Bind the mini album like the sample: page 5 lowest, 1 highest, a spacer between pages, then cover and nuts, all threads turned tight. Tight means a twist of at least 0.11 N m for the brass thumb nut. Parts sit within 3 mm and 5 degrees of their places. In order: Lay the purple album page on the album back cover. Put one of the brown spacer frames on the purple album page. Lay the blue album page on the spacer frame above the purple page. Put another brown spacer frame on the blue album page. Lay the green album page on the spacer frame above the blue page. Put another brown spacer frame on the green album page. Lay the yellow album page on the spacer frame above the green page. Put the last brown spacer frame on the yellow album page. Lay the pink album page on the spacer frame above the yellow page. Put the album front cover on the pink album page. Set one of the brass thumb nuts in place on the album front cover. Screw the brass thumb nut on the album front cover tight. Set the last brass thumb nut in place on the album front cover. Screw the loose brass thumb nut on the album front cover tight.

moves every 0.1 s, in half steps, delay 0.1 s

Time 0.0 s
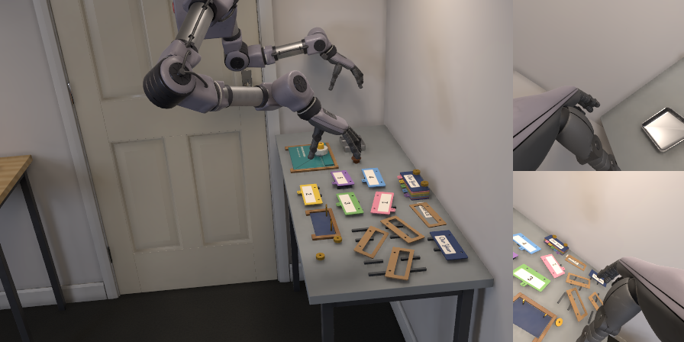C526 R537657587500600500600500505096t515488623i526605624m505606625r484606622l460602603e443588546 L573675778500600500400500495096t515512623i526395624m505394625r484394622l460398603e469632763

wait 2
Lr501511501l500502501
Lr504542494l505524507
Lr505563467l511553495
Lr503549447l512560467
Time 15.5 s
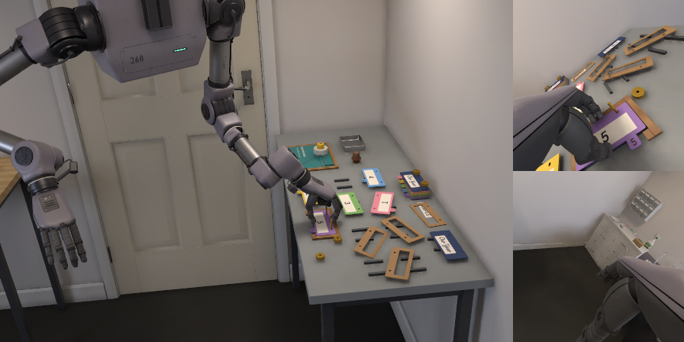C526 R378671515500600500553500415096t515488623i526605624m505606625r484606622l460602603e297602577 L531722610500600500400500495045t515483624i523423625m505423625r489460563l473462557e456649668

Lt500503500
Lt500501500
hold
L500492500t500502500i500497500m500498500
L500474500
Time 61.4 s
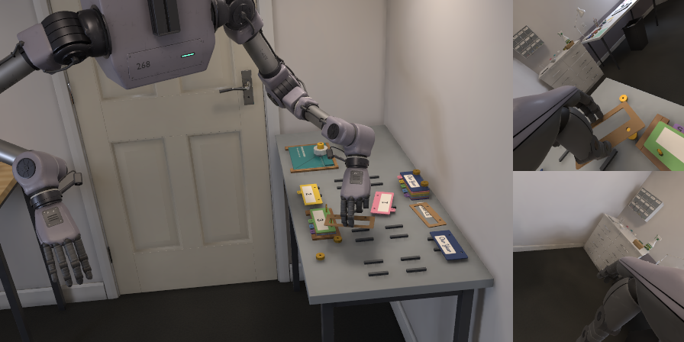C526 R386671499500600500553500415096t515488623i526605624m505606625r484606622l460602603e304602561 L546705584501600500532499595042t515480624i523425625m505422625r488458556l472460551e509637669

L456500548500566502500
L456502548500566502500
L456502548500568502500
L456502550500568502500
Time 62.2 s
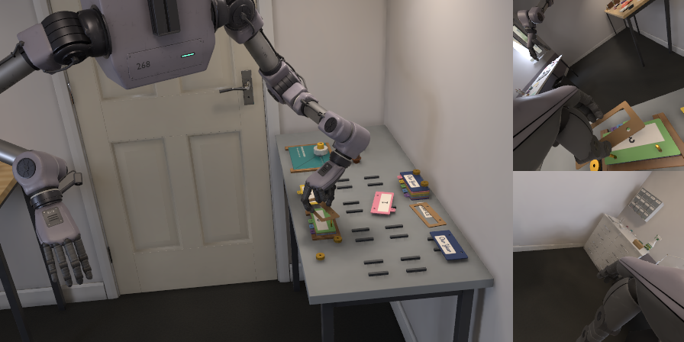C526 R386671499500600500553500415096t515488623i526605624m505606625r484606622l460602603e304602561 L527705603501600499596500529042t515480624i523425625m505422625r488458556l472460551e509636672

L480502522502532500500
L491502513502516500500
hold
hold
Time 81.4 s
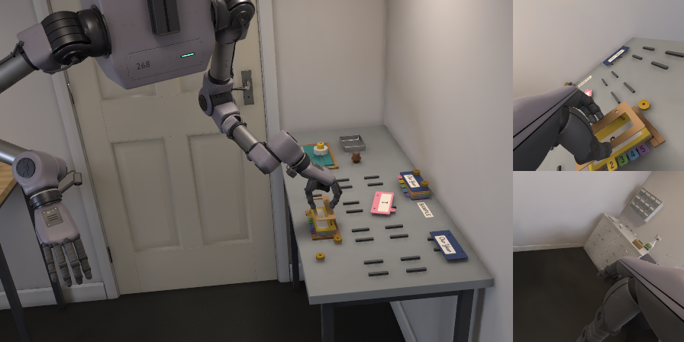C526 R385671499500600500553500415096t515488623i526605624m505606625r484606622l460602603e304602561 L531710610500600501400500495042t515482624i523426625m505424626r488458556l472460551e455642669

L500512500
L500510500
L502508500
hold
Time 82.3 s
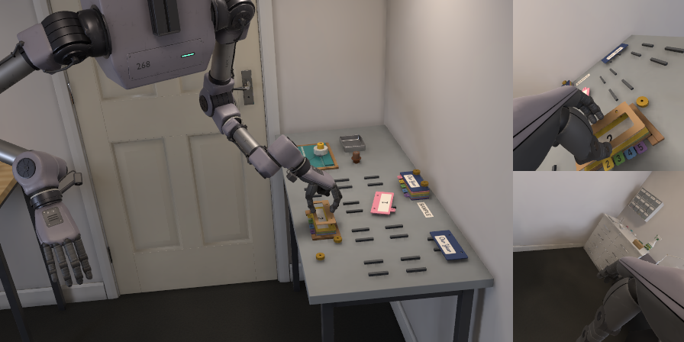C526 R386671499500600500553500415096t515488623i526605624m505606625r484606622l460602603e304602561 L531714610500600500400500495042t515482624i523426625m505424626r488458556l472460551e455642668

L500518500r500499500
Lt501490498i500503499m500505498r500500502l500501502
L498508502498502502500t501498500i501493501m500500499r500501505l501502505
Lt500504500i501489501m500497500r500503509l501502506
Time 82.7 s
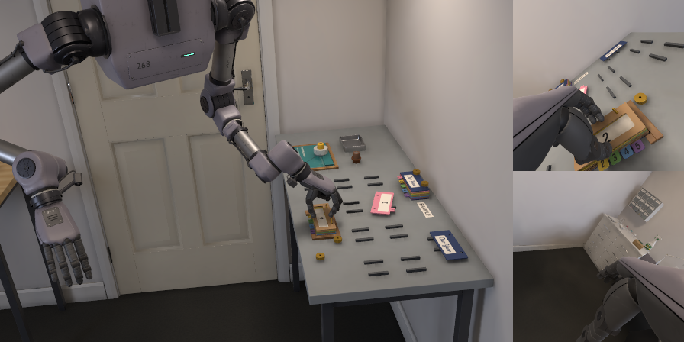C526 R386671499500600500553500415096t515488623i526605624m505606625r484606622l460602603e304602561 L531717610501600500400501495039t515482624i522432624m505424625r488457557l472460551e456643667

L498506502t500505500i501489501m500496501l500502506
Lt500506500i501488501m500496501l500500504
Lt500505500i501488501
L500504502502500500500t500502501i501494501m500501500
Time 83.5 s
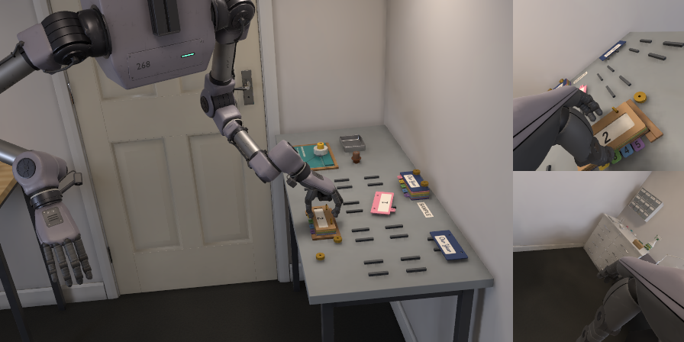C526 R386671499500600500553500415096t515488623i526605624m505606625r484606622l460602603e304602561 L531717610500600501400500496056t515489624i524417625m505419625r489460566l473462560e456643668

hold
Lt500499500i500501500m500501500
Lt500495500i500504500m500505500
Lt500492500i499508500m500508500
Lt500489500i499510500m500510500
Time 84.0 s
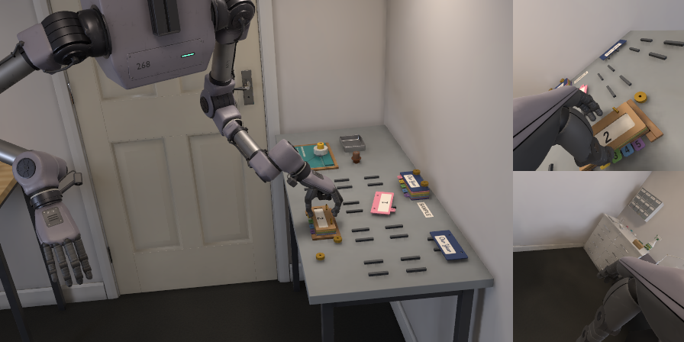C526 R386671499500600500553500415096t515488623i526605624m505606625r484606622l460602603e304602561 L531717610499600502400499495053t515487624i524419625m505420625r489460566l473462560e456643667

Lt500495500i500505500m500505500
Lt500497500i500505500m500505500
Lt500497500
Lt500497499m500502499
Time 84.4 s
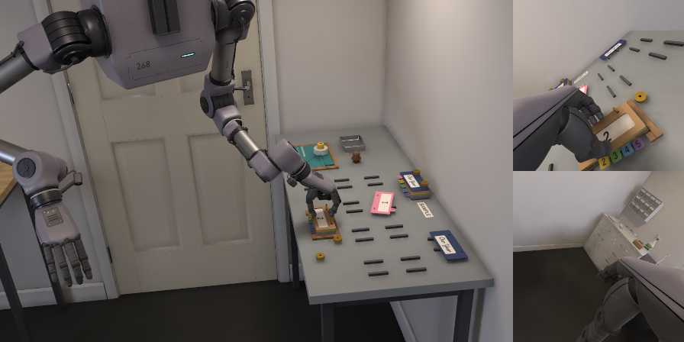C526 R386671499500600500553500415096t515488623i526605624m505606625r484606622l460602603e304602561 L531717610499600502400499495036t515479624i523428626m505429625r489460566l473462560e456643667

Lt500501500m500501500
Lt501500500i500501500
Lt500494499i500504499m500503499r500500499l500500499
Lt500498500i500501500m500499500r500500501l500501500
Lm500499500
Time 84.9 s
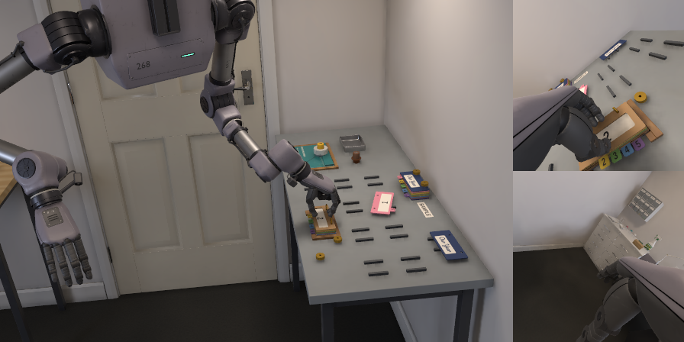C526 R386671499500600500553500415096t515488623i526605624m505606625r484606622l460602603e304602561 L531717610499600502400499495027t515474624i522432625m505432625r489460565l473462559e456643667

L502502500
L504504500i500499500
L502504500498500498500l500499500
L500502504
L496500504500500500500
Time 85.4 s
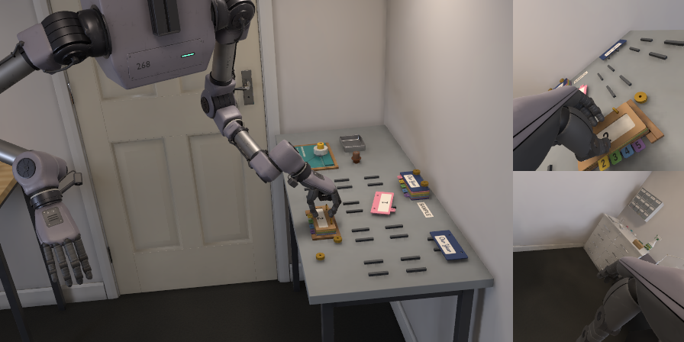C526 R386671499500600500553500415096t515488623i526605624m505606625r484606622l460602603e304602561 L532717610500600501400500495030t515475624i522431625m505431625r489460566l473463560e456643667

L496500502
L496500496
L498500496
L502502496
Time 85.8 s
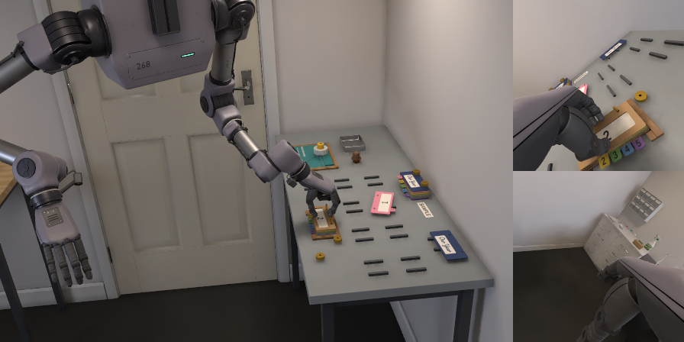C526 R386671499500600500553500415096t515488623i526605624m505606625r484606622l460602603e304602561 L531717610500600501400500495030t515475624i522431625m505431625r489460566l473462560e456642668

L502506500498500500500t500502500i500499500m500499500
L502506502t500505500i500495500m500495500
L500504504498502500500t500508500i501492500m500492500
Lt500511500i501488500m500491500
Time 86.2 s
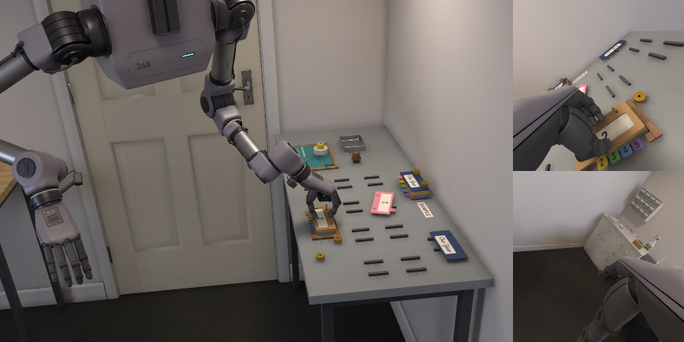C526 R386671499500600500553500415096t515488623i526605624m505606625r484606622l460602603e304602561 L531718610500600500400500495032t515477624i523430625m505429625r489460566l473462560e456643667

Lt500511500i501488500
Lt500506500i501494500m500495501
Lt500501500i500500501m500495501
L500500500i500502500m500493501
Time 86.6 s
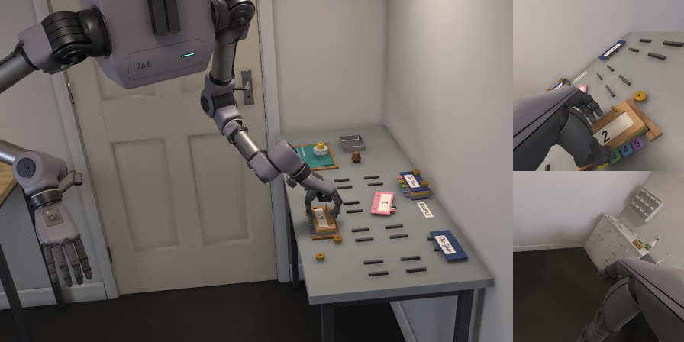C526 R386671499500600500553500415096t515488623i526605624m505606625r484606622l460602603e304602561 L531718610500600500400500496053t515488624i524417625m505423624r489460566l473462560e456642668

L500488500t500501500i500500499
L502468500t500501500i500499500m500498500
L523458510500504500500m500501500
L550458522500510500500m500501500
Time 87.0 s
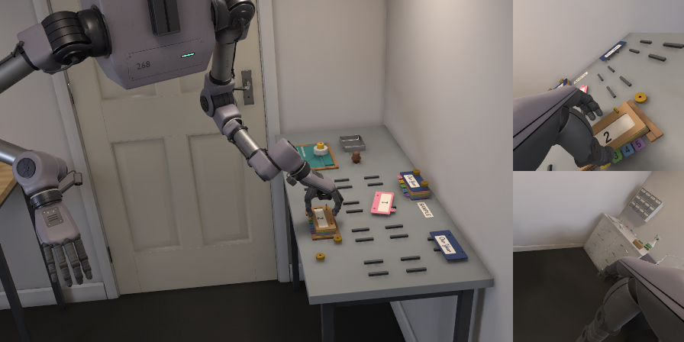C526 R386671499500600500553500415096t515488623i526605624m505606625r484606622l460602603e304602561 L531715610500600500400500496056t515488624i524418625m505417625r489460566l473462560e456642669

L577470536500516500500
L592486541500520500500
L598498542500520500500
L602500546500520498500
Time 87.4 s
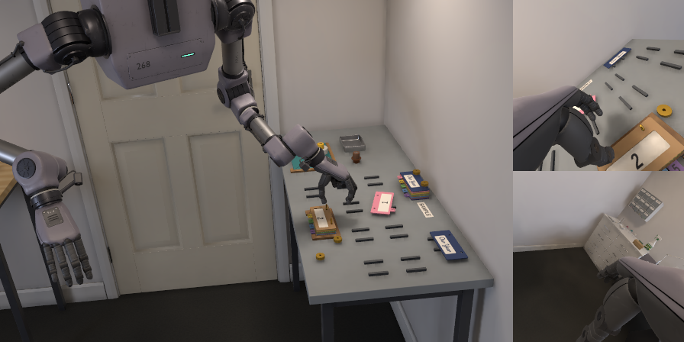C526 R386671499500600500553500415096t515488623i526605624m505606625r484606622l460602603e304602561 L544709616499600500400499506056t515489624i524418626m505417625r489460566l473462560e472638681

L600500548500520498500
L598500546500520500500
L596502542500520500500
L594506540500518500500
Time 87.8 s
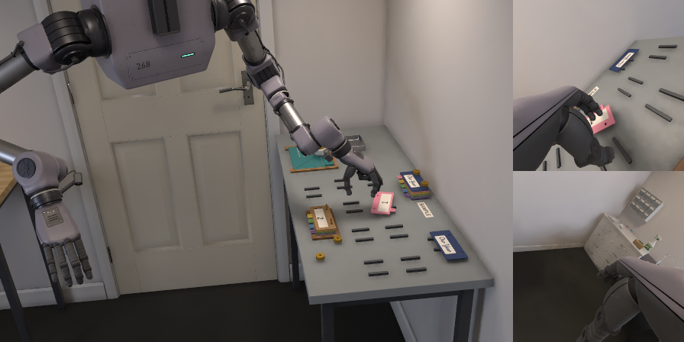C526 R386671499500600500553500415096t515488623i526605624m505606625r484606622l460602603e304602561 L565709625500600500402500520056t515489624i524418626m505417625r489460566l473462560e496627691

L571524532500514498500
L546542520500510498500
L519550508
L506544501
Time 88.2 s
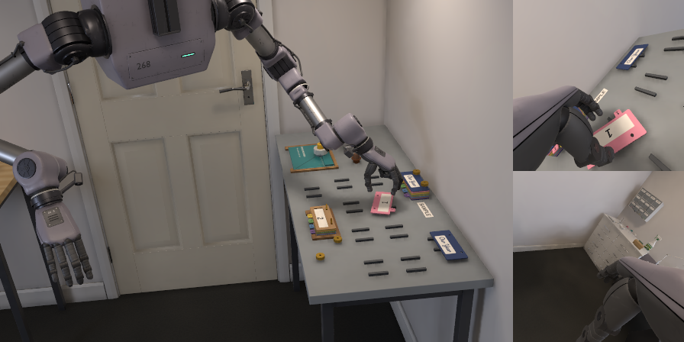C526 R386671499500600500553500415096t515488623i526605624m505606625r484606622l460602603e304602561 L580714632500600500405500531056t515489624i524418626m505417625r489460566l473462560e507624690

L500530500
hold
hold
hold
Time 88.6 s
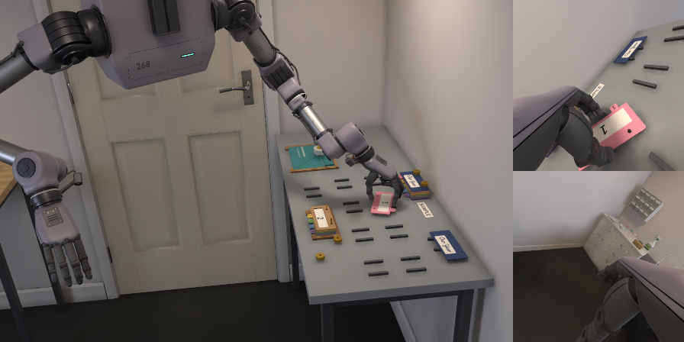C526 R386671499500600500553500415096t515488623i526605624m505606625r484606622l460602603e304602561 L581720632500600500405500531056t515489624i524418626m505417625r489460566l473462560e505629685

L500508500
L500514500500498500500t500498500i500501500m500502500
L500512500t500494500i500505500m500505500
L502504500500500500500t500491500i499508500m500508500
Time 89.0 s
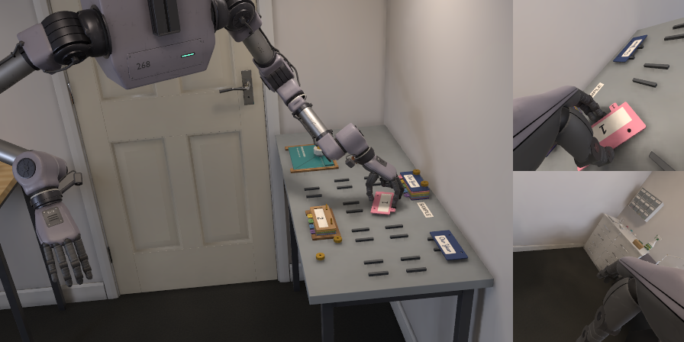C526 R386671499500600500553500415096t515488623i526605624m505606625r484606622l460602603e304602561 L581722632500600500405500531056t515488624i524418626m505418625r489460566l473462560e504630684

Lt500489500i499510500m500510500
Lt500498500i500501500m500501500
Lt501492499i500503499m500503499r500499498l500500498
Lt501491499m500503499r500500497
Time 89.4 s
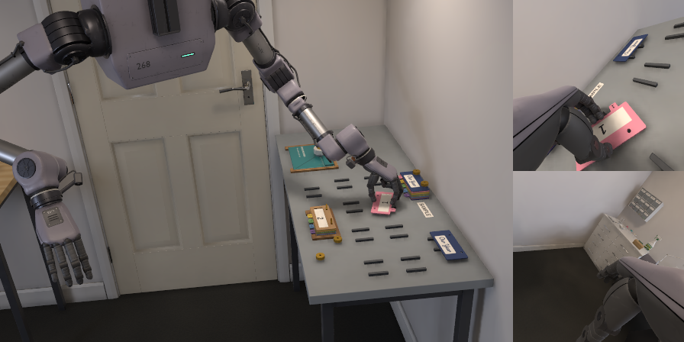C526 R386671499500600500553500415096t515488623i526605624m505606625r484606622l460602603e304602561 L582722632500600500405500531042t515483625i523426626m505425626r489460566l473462560e504630684

Lt501490499i500504499m500504499r500500497l500500497
Lt501489498m500505498r500500497
L500498500t501488498i500504500m500506499r500500497l500500498
L500482500t501487497i500504499r500500497l500500498
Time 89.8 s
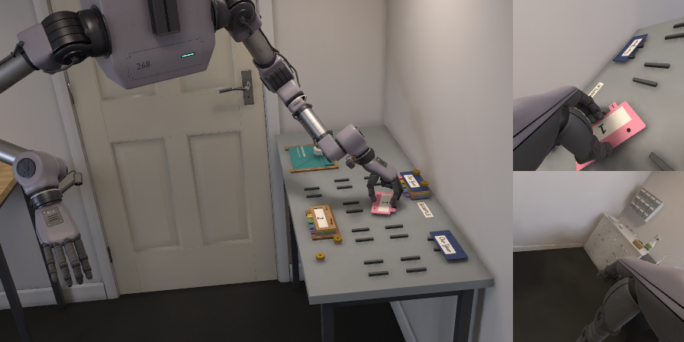C526 R386671499500600500553500415096t515488623i526605624m505606625r484606622l460602603e304602561 L581722632500600500405500531042t515482624i523427625m505424625r489460563l473462557e504630684

L500462500500502500500t501486497i500505499m500507498r500500497l500500498
L496436500502508500500
L490422497500516500500t501484497i500507499m500509498r500499498l500499498
L473436490500536500500
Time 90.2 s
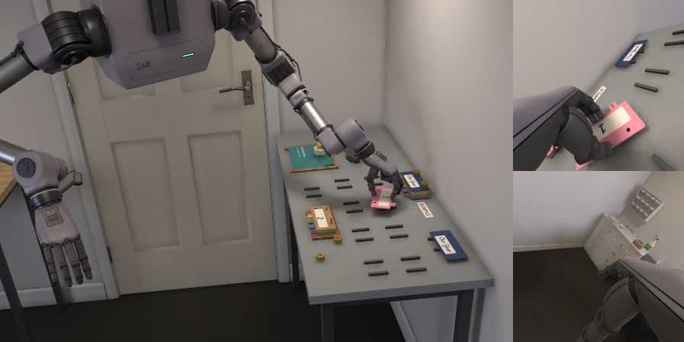C526 R386671499500600500553500415096t515488623i526605624m505606625r484606622l460602603e304602561 L581715632500600500406500533042t515481624i523426625m505423625r489460559l473462554e507625689

L458462483500556502500
L448486478500568502500r500499498l500499498
L450494478498568500500
L450498478498568500500
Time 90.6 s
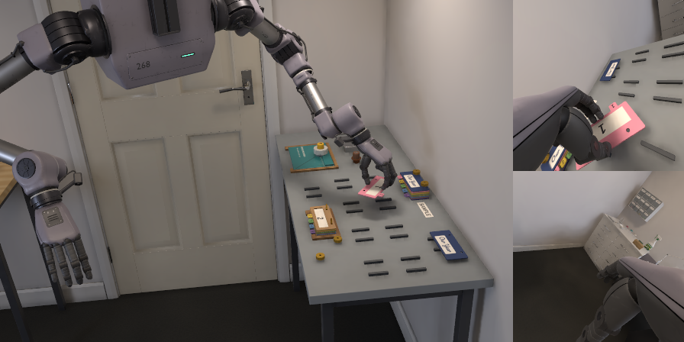C526 R386671499500600500553500415096t515488623i526605624m505606625r484606622l460602603e304602561 L574706629500600501422500562041t514481624i523426625m505423626r488459558l473461552e513611697

L450500480500568500500
L450500480500570500500
L452500480500568502500
L450500480500568502500
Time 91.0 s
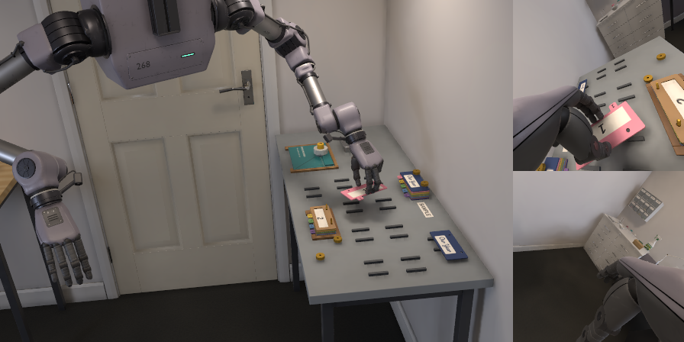C526 R386671499500600500553500415096t515488623i526605624m505606625r484606622l460602603e304602561 L564706625501600500459500591041t514481624i523426625m505423626r488458556l472460551e517606698

L450500478500568502500
L448498478500570502500
L450496478500570502500
L450498478500570502500
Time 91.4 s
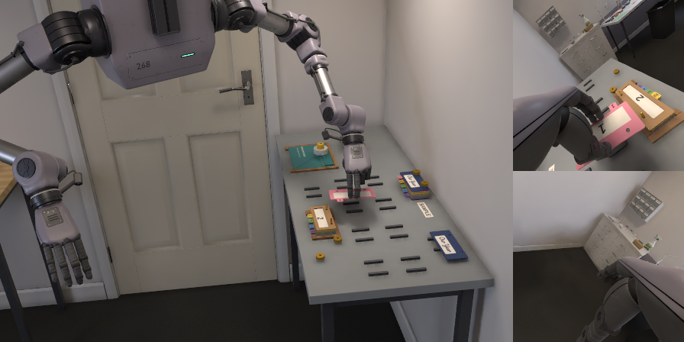C526 R386671499500600500553500415096t515488623i526605624m505606625r484606622l460602603e304602561 L553706621501600500506500600041t514481624i523426625m505423626r488458556l472460551e526601695

L450500478500568502500
L448500478500570502500
L450500480500568502500
L452500478500568502500
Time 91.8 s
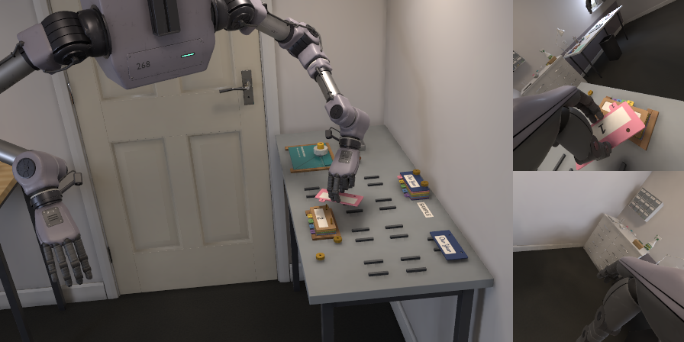C526 R386671499500600500553500415096t515488623i526605624m505606625r484606622l460602603e304602561 L543705617500600500553500585041t514481624i523426625m505423626r488458556l472460551e525608691

L452500478500566500500
L450500478502568500500
L452500480502568500500
L454500480502566500500
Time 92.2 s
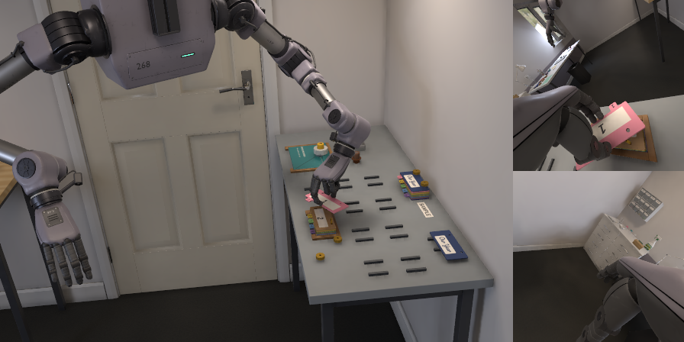C526 R386671499500600500553500415096t515488623i526605624m505606625r484606622l460602603e304602561 L533705613500600499586500551041t514481624i523426625m505423626r488458556l472460551e518622685

L458500481502558500500
L467500485502546500500
L477500490502532500500
L490500495502516500500
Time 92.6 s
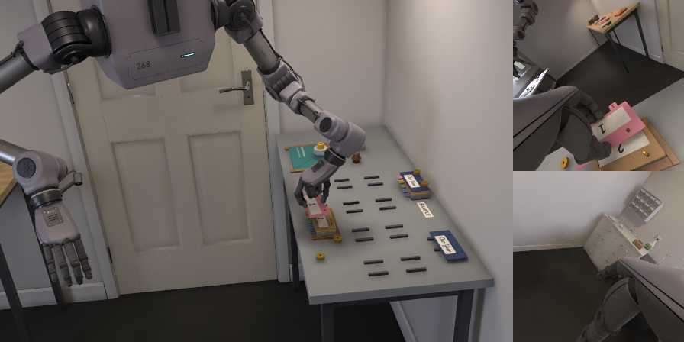C526 R385671499500600500553500415096t515488623i526605624m505606625r484606622l460602603e304602561 L524705609500600499599500512041t514481624i523426625m505423626r488458556l472460551e507636673

hold
hold
hold
L514506505
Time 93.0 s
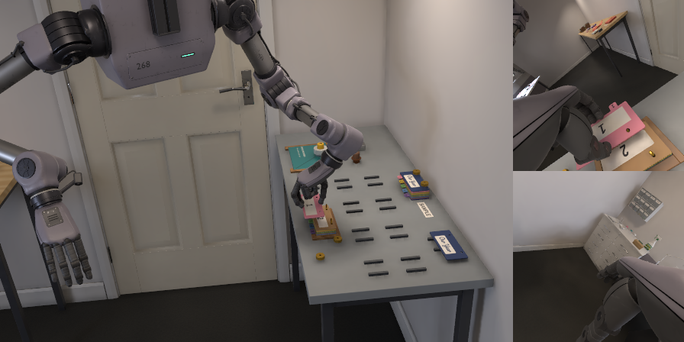C526 R386671499500600500553500415096t515488623i526605624m505606625r484606622l460602603e304602561 L523705608500600500600500505041t514481624i523426625m505423626r488458556l472460551e504639670

L529512508500498500500
L539518511500496500500
L535522509500496500500
L523522506
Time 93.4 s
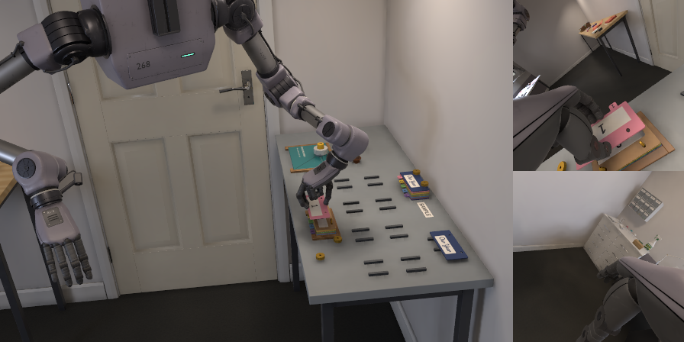C526 R386671499500600500553500415096t515488623i526605624m505606625r484606622l460602603e304602561 L528708610500600500600500506041t514481624i523426625m505423626r488458556l472460551e507638670

L508520501
L500516500
L498512500
L500508500
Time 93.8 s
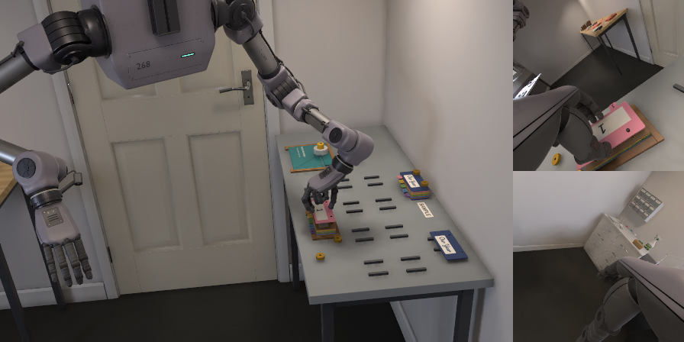C526 R386671499500600500553500415096t515488623i526605624m505606625r484606622l460602603e304602561 L530712610500600500600500507041t514481624i523426625m505423626r488458556l472460551e508639668

L500506500
L500504500
hold
hold
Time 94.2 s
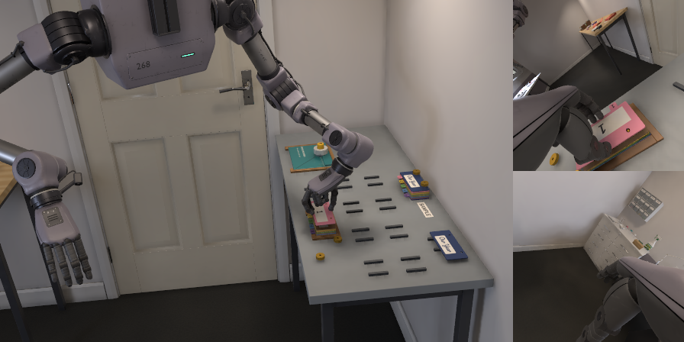C526 R386671499500600500553500415096t515488623i526605624m505606625r484606622l460602603e304602561 L530713610500600500600500507041t514481624i523426625m505423626r488458556l472460551e507639667

hold
L500510500
L500520500
L500520498
L500514500r500499499l500499500
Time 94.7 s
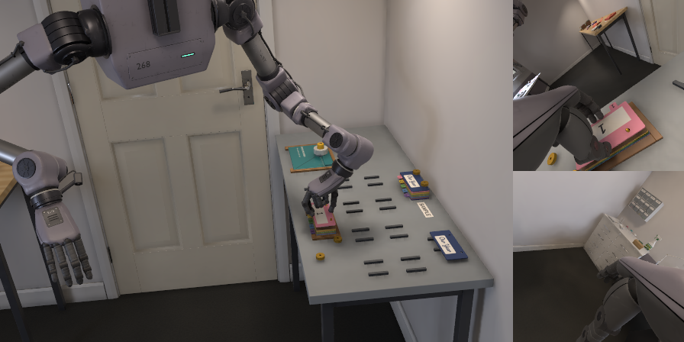C526 R386671499500600500553500415096t515488623i526605624m505606625r484606622l460602603e304602561 L530715611500600500600500507041t514481624i523426625m505423626r488458556l472460551e506640666

L500508500t502489498i500504499m500506498r500500502l500500502
L500504500500502500500t501498500i500498500m500501499r500501505l500501504
Lt501504500i501495500m500497499r500504507l501502507
Lt500506500i501494500m500497500r500502507
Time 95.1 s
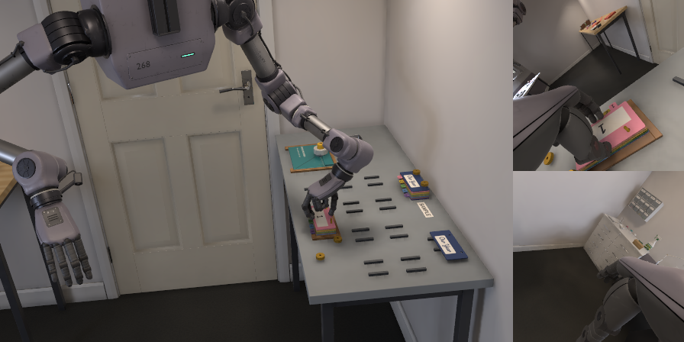C526 R386671499500600500553500415096t515488623i526605624m505606625r484606622l460602603e304602561 L530717610500600500600500507042t515481624i523426625m505423625r488458558l472461553e505641664

Lt500507500i501494500m500497500r500500505l500501504
Lt500503500i500498500r500499503
L500498500
L500484500
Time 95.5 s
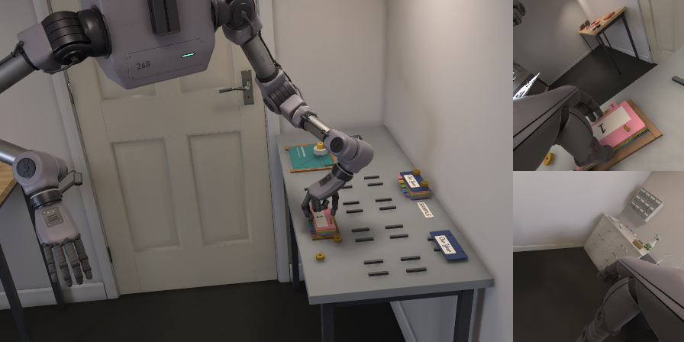C526 R386671499500600500553500415096t515488623i526605624m505606625r484606622l460602603e304602561 L530717610500600500600500506052t515487624i524419625m505420625r489460566l473462559e505641664

L500468502
L500462502
L500464500
L500478498
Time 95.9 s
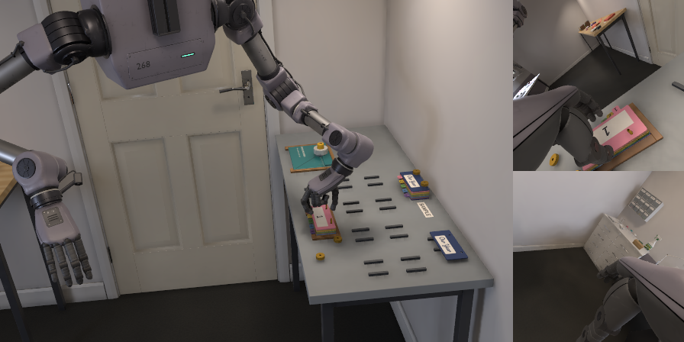C526 R386671499500600500553500415096t515488623i526605624m505606625r484606622l460602603e304602561 L530712611500600500600500506052t515487624i524420625m505420625r489460566l473462559e507639667

hold
hold
hold
hold
B509502500
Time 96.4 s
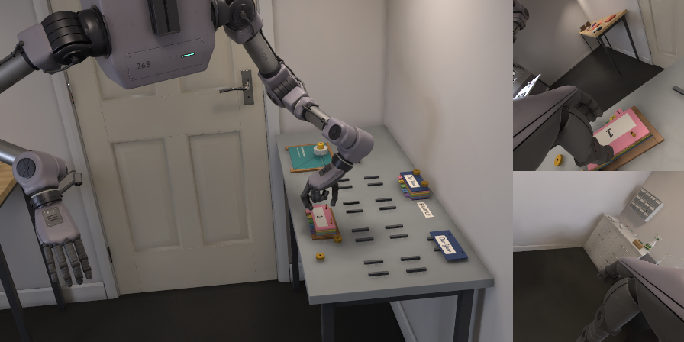C526 R386671499500600500553500415096t515488623i526605624m505606625r484606622l460602603e304602561 L530709610500600500600500506052t515487624i524420625m505420625r489460566l473462559e509638669

B521504500
B529505500
B526504500
hold
